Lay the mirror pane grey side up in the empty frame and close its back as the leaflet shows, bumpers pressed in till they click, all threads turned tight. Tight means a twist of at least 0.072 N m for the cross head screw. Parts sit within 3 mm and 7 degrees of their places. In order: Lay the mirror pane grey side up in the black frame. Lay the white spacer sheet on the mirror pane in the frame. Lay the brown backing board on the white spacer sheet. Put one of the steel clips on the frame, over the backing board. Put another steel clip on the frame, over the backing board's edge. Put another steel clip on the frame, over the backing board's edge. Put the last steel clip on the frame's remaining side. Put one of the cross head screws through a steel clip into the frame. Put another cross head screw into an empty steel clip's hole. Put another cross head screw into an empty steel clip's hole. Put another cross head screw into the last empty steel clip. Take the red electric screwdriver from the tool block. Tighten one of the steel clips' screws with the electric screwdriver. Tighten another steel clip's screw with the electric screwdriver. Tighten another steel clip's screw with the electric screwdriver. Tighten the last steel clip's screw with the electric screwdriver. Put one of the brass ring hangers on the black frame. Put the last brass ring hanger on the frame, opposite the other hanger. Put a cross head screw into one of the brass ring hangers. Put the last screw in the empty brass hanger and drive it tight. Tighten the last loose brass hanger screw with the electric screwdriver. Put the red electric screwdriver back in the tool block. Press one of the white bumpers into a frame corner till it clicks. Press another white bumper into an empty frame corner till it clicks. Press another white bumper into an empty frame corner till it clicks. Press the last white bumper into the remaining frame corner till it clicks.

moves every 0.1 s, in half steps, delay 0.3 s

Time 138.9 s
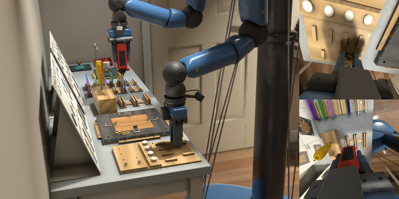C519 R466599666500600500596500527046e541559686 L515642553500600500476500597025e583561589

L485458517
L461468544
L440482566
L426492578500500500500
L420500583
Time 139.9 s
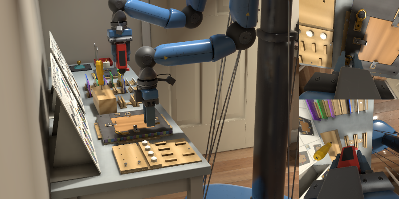C519 R466599665500600500596500527046e541559685 L492634578500600499476501597024e572562584

L420498585
L421498584
L424500582
L426500578
L444508561
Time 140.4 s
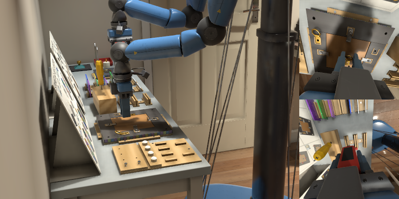C519 R466599666500600500596500527046e541559686 L469634601501600499476501597024e548558588

L470520532
L490522510
L498510501
hold
hold
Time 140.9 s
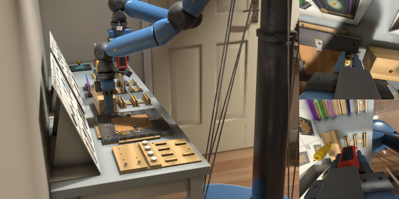C519 R465599666500600500596500527046e541559686 L455637617501600499476501597024e525546598

hold
hold
L500506500
L502512499
L503508500
